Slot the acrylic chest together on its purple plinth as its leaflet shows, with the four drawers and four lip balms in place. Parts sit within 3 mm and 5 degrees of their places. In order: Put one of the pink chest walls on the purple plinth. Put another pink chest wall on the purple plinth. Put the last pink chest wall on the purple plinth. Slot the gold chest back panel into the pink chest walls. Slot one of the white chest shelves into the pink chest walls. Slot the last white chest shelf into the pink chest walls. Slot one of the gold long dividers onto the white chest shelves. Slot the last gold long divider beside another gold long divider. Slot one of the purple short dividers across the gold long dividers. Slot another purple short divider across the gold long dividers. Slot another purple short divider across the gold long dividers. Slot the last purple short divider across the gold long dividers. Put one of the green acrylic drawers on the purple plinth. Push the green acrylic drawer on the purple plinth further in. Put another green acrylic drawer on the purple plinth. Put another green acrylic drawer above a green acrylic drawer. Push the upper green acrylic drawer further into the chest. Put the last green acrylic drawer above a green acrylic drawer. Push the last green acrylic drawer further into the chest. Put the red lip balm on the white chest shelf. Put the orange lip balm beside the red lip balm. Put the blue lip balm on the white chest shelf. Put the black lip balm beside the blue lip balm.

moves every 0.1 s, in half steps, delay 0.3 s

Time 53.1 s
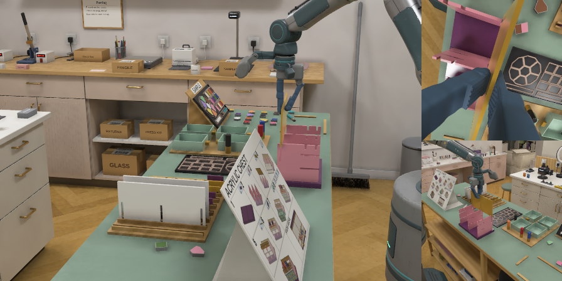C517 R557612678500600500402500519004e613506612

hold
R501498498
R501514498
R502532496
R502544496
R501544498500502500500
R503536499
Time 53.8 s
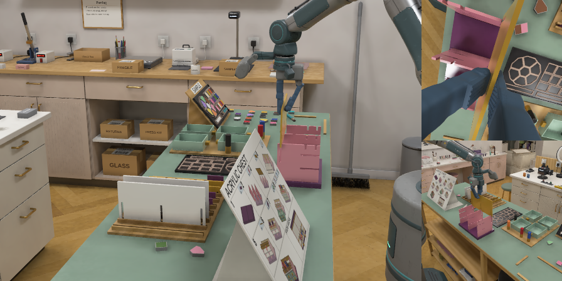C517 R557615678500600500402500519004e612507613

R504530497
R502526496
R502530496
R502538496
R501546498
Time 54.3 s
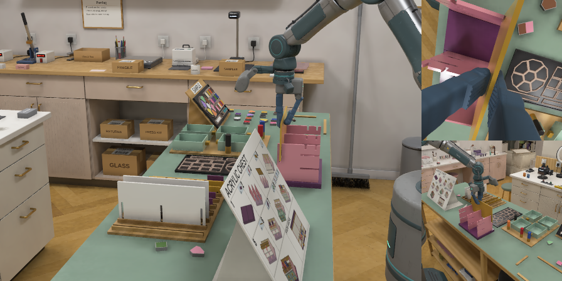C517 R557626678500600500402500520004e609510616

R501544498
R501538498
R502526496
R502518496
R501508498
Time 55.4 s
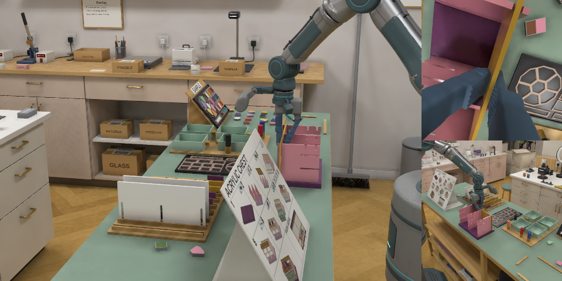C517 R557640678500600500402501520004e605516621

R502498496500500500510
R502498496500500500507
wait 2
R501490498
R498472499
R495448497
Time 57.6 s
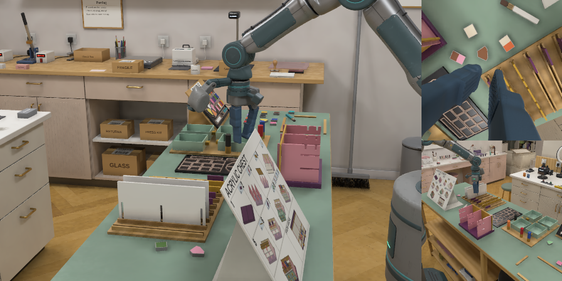C517 R516623634501600500417501444016e591513597

R422500412497456501500
R422500412497456501500
R425500411499456502500
R425500411499456502500
R428504415499458502500
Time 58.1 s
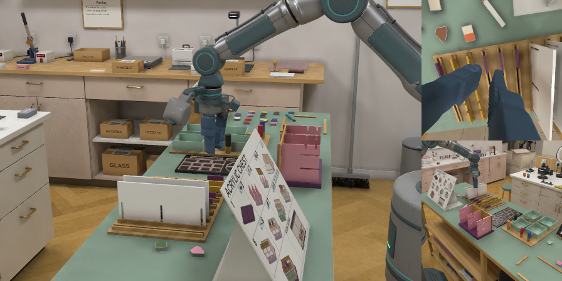C517 R494624609501600500449501414016e579520588

R437516428499464502500
R453528445499472502500
R473534469499482502500
R490532489
R501518498
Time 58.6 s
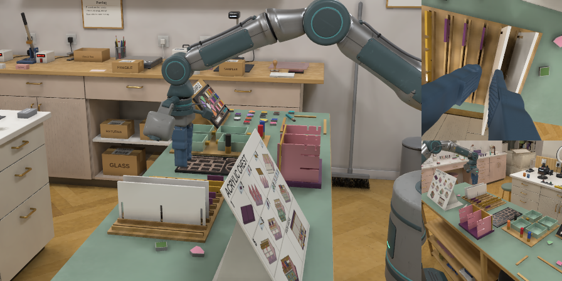C517 R478628592501600500477501403016e567532579

hold
hold
R504498502500500500500
R502502501
R502518501
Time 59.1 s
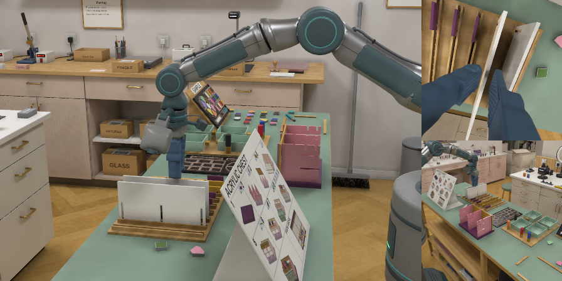C517 R476632590500600500480500402016e565535579

R503532504
R505542504
R504538506
R505530504
R503518504
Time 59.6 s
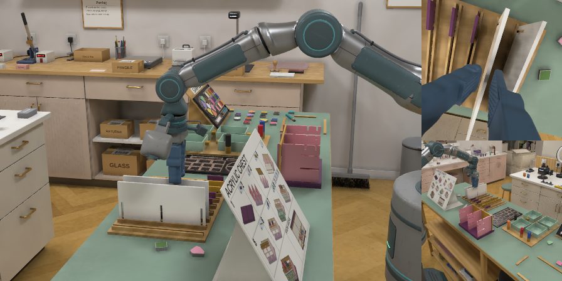C517 R476638591501600500480500402016e564538579

R504508502
R504502502500500500484
hold
hold
R502496501
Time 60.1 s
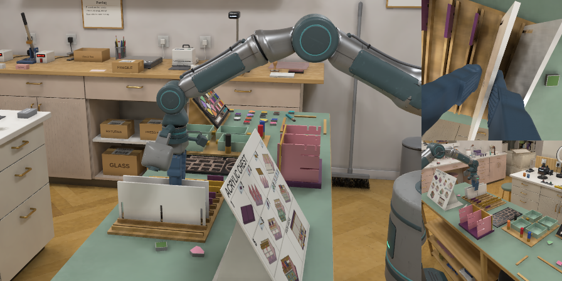C517 R477643591501600500480500402016e563540579

hold
hold
R503490499
R503468499
R503442499
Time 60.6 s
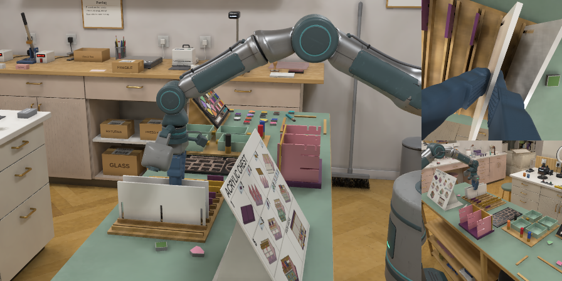C517 R476644592501600500480500402004e562540580

R506412501497502501500
R517406506492506498500
R542432518477518493500
R569472533463526489500
R585496549457528488500
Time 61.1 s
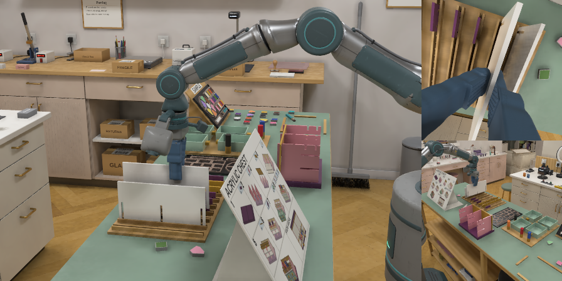C517 R478629592501600498478498402004e567533580

R592500557455526487500
R597500562456524490500
R598498564456522495500
R598496564458520500500
R598492564459518503500
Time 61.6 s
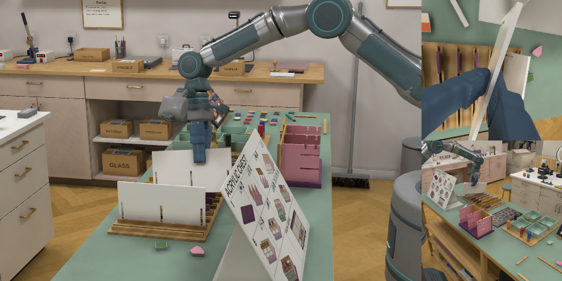C517 R498626603505593462456468416004e576527596

R597490562461518508500
R595488561463516513500
R596486559465516517500
R597482557468518520500
R596482555470520526500
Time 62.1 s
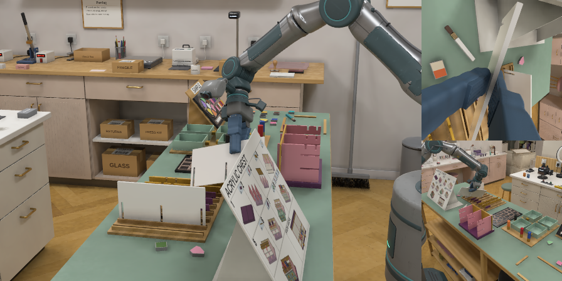C517 R522624619491573432447439441004e590523615

R596480555475520530500
R597482553477522534500
R598480551480524537500
R598482549484526539500
R597482548490530540500
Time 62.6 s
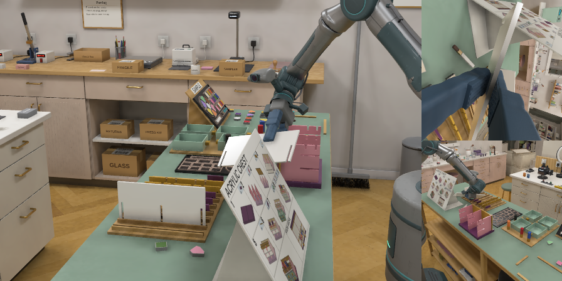C517 R549620635459545421460413471004e608521630

R594486545494532539500
R593488542497534539500
R590492539500536538500
R588494538503538535500
R587498535507540532500
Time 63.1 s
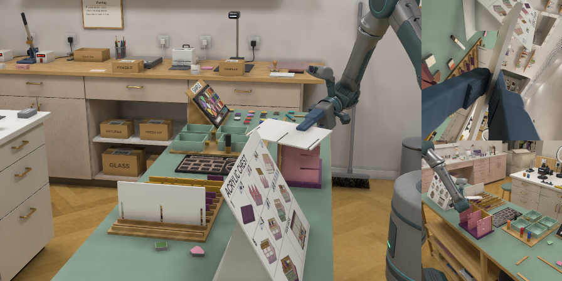C517 R571617646429521433485402484004e630522641

R586504534509540528500
R584514533508544526500
R582524532505546522500
R580538532501548516500
R577554530498550510500
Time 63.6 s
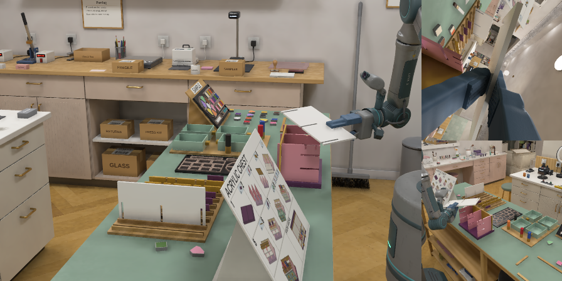C517 R593618655406501465507402480004e653527648

R565576526490548502500
R550592521481542498500
R525596517474532494500
R506586510472522493500
R491564505477512493500
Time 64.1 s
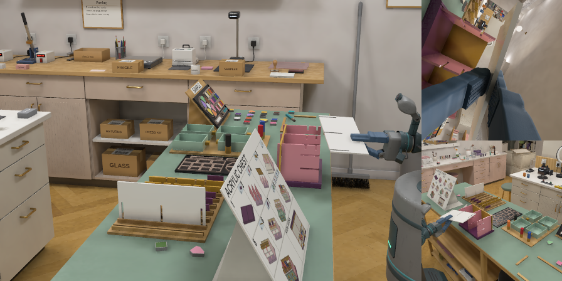C517 R611634663400493507506402482004e675544656

R484542501483506494500
R479518501
R484504501
R491496500
hold
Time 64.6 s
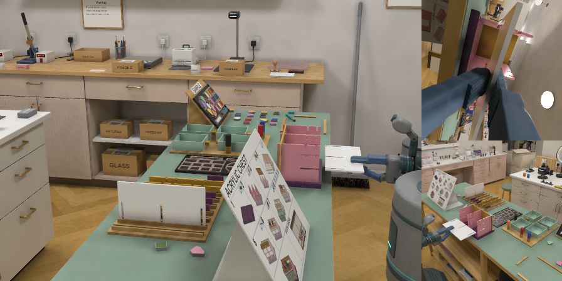C517 R609649665402500519500400500004e675556660

hold
hold
R492498498
R485498499499500502500
R479498501
R481496502
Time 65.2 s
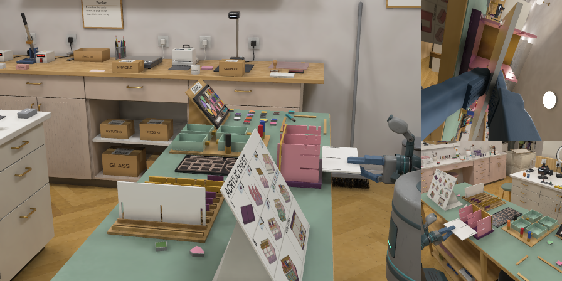C517 R607649666402500519500400500004e673555661

R487496498
hold
R501498498
hold
R498498499
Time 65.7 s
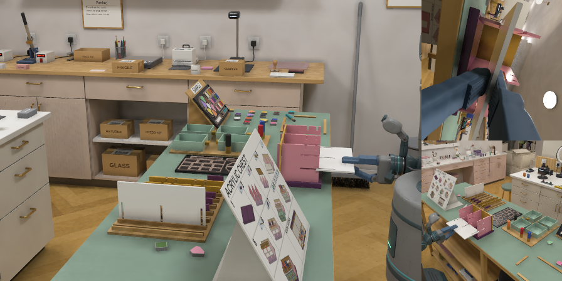C517 R604649666402500519501400501004e669556662

R482496500
R465496503
R455498505
R455498507
R464496505
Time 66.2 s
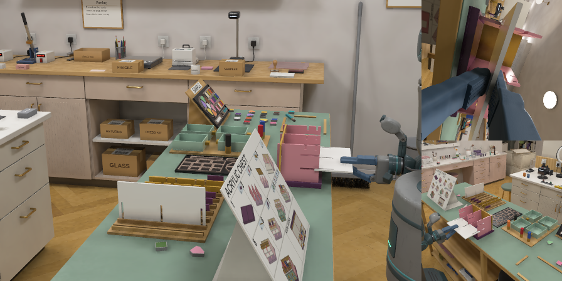C517 R600649667402500519501400501004e665556663

R471496504
R474496503
R470496503
R460498505
R453498506
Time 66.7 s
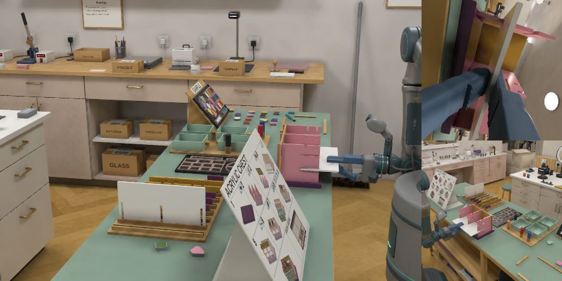C517 R590650669402500519501400500004e655556664

R455498505
R464498505
R474498503
R481498502
R489498499
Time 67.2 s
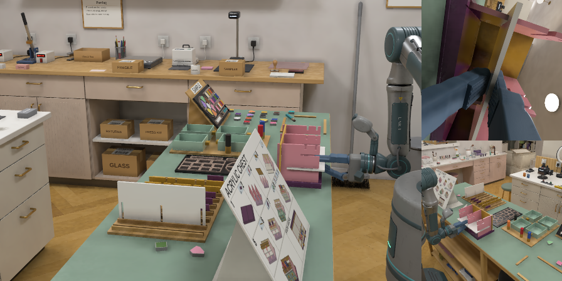C517 R580650671402500519501400500004e644556664

hold
hold
R501498498500500500510
R501498498500500500506
hold
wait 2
